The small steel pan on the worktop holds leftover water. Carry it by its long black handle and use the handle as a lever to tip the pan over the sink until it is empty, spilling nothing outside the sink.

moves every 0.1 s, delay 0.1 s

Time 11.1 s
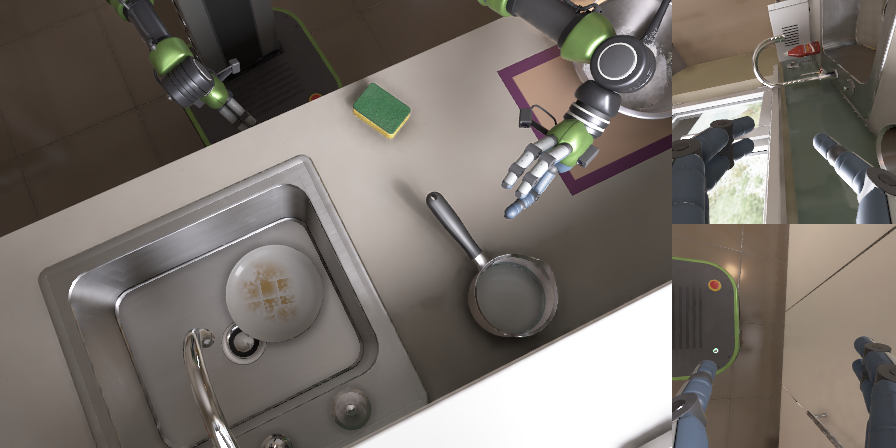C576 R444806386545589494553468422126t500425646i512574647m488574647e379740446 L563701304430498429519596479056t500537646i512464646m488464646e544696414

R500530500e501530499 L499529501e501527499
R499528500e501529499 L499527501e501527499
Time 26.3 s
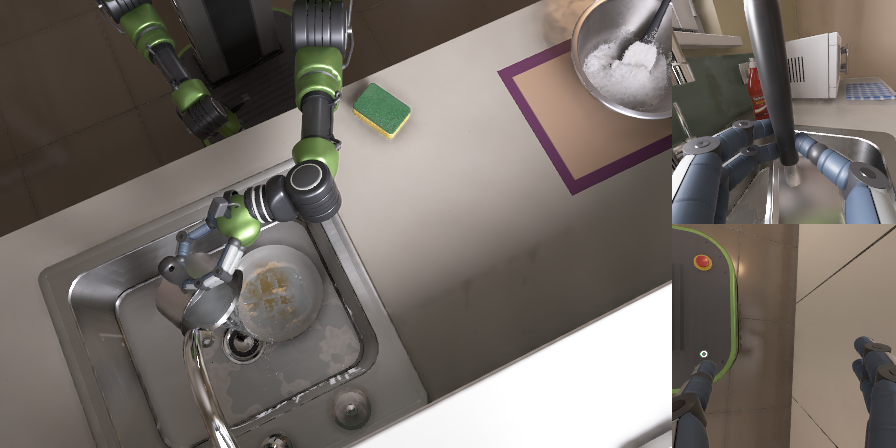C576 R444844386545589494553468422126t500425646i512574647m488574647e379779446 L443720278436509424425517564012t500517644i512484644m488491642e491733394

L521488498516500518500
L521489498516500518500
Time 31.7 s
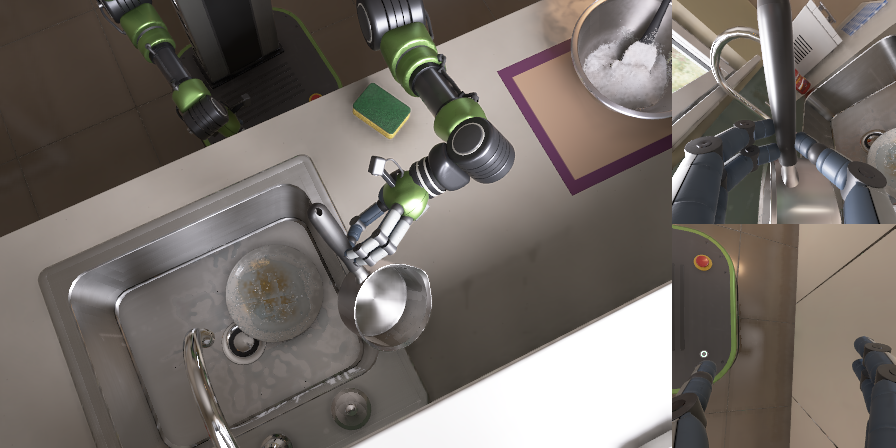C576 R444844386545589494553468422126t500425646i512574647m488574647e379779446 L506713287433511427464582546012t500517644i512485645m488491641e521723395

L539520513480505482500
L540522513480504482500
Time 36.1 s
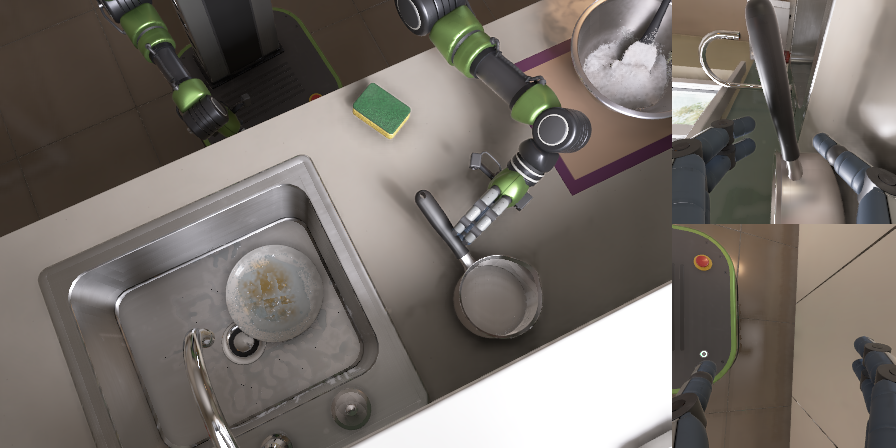C576 R444844386545589494553468422126t500425646i512574647m488574647e379779446 L553741300431506428505600504058t500539646i512463646m488464646e540731409

L520466538
L511453537
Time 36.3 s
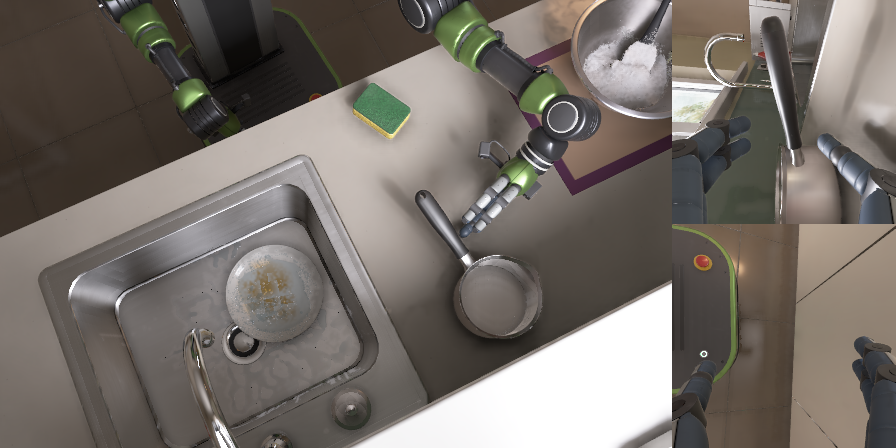C576 R444844386545589494553468422126t500425646i512574647m488574647e379779446 L556738305431506428505600504063t500541646i512460646m488461646e542733411

L503448532
L498452526
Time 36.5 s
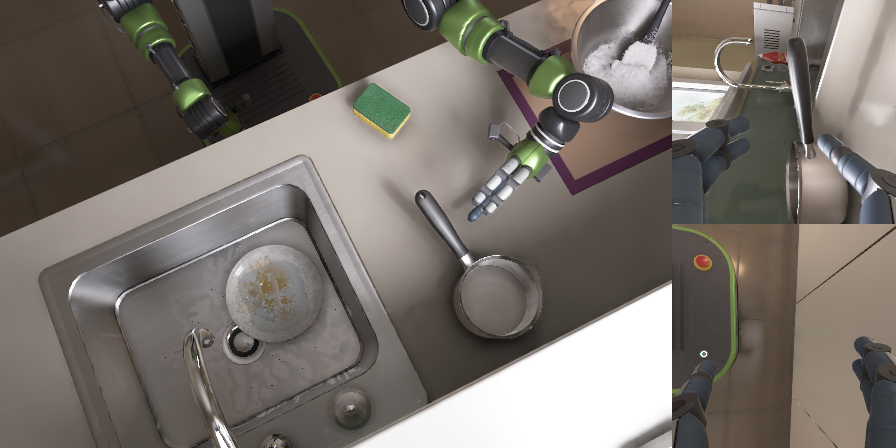C576 R444844386545589494553468422126t500425646i512574647m488574647e379779446 L558731311431506428505600504064t500541646i512460646m488460646e543735414

L498464518
hold
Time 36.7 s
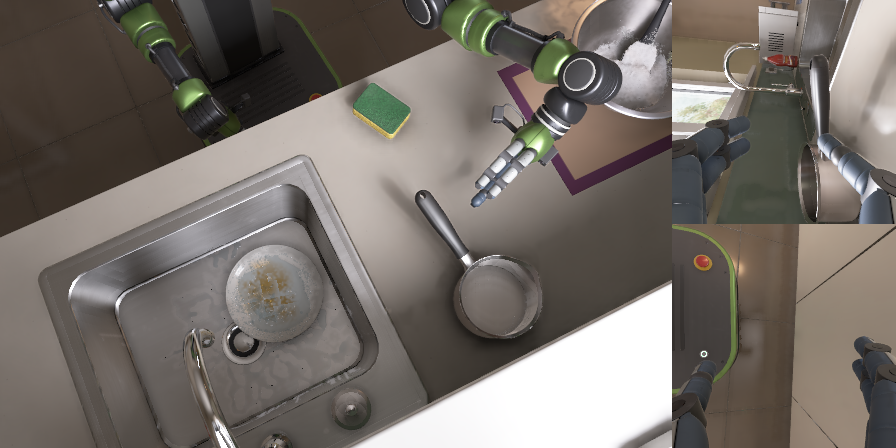C576 R444844386545589494553468422126t500425646i512574647m488574647e379779446 L558724315431506428505600504064t500541646i512460646m488460646e544736415

L499490505
hold
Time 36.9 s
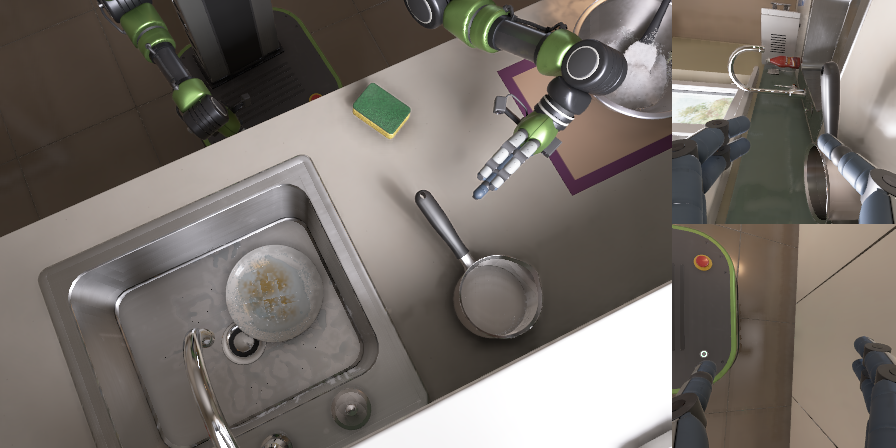C576 R444844386545589494553468422126t500425646i512574647m488574647e379779446 L558720316431506428505600504064t500541646i512460646m488460646e545735415

hold
hold
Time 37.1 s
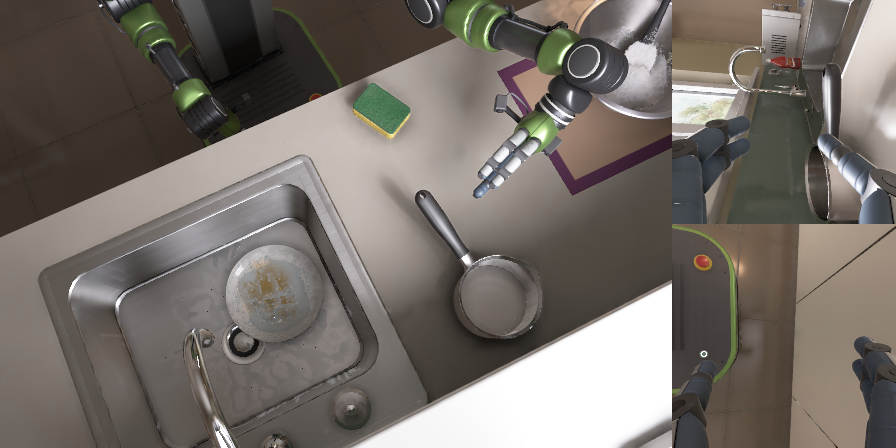C576 R444844386545589494553468422126t500425646i512574647m488574647e379779446 L558720317431506428505600504064t500541646i512460646m488460646e545735415

hold
L499499501
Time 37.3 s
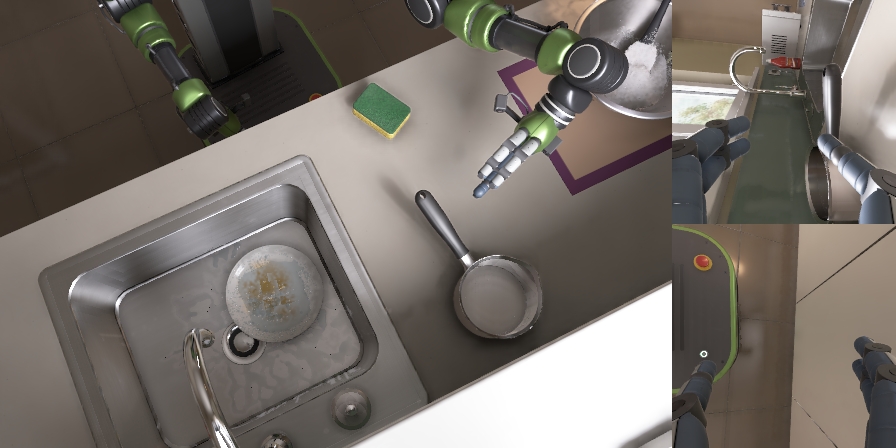C576 R444844386545589494553468422126t500425646i512574647m488574647e379779446 L558720317430506428505600504064t500541646i512460646m488460646e545735415

hold
hold
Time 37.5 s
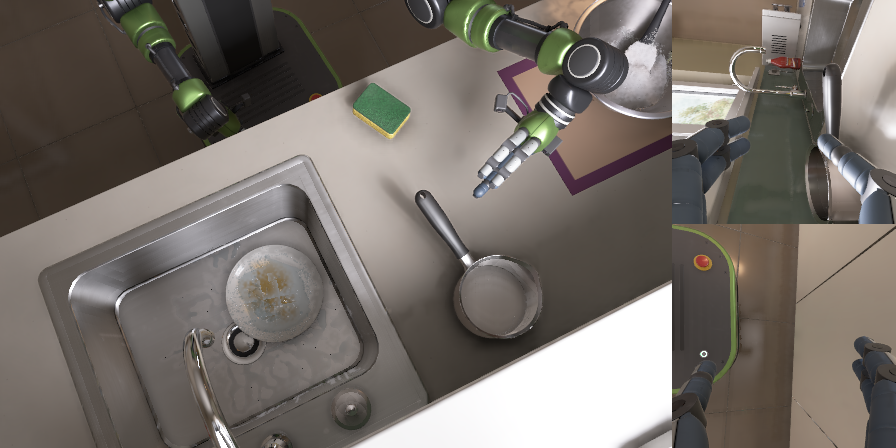C576 R444844386545589494553468422126t500425646i512574647m488574647e379779446 L558720317430506428505600504064t500541646i512460646m488460646e545735415

hold
hold
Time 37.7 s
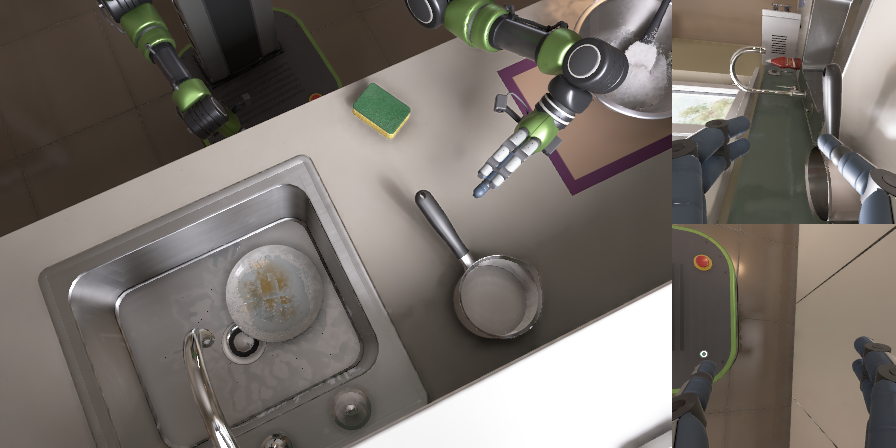C576 R444844386545589494553468422126t500425646i512574647m488574647e379779446 L558720317430506428505600504064t500541646i512460646m488460646e545735415

hold
hold
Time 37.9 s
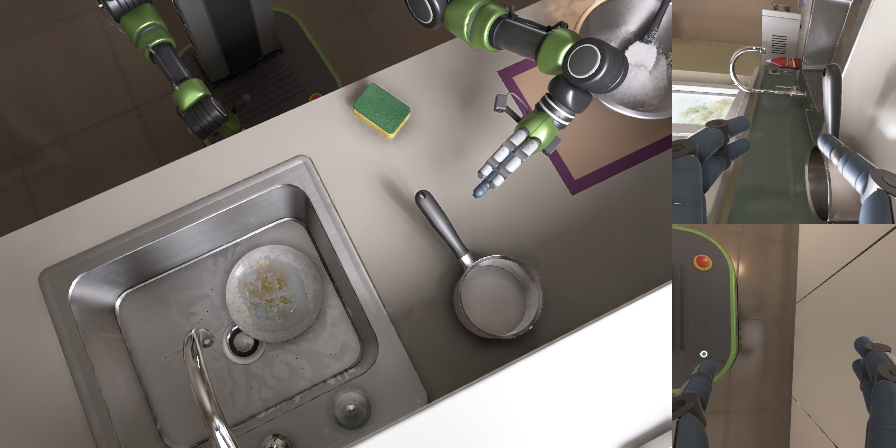C576 R444844386545589494553468422126t500425646i512574647m488574647e379779446 L558720317430506428505600504064t500541646i512460646m488460646e545735415

hold
hold
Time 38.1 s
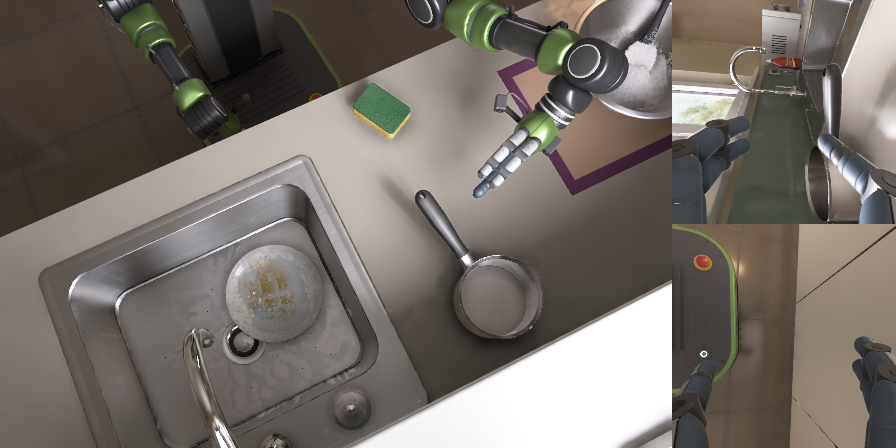C576 R444844386545589494553468422126t500425646i512574647m488574647e379779446 L558720317430506428505600504064t500541646i512460646m488460646e545735415

hold
hold
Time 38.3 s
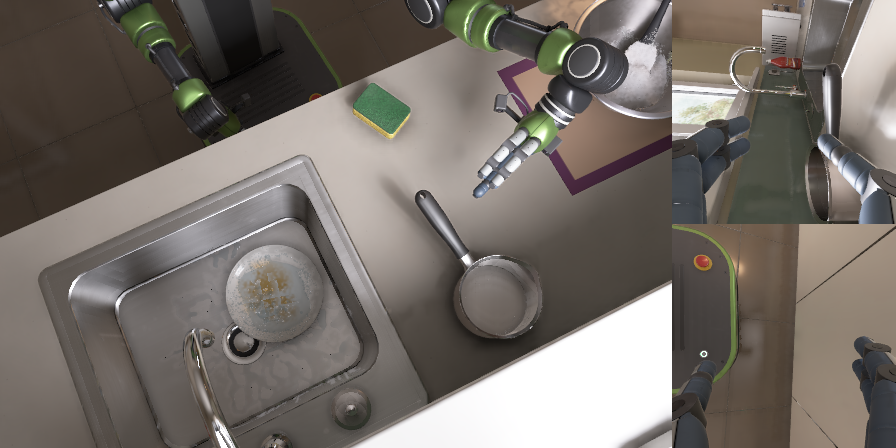C576 R444844386545589494553468422126t500425646i512574647m488574647e379779446 L558720317430506428505600504064t500541646i512460646m488460646e545735415

hold
hold
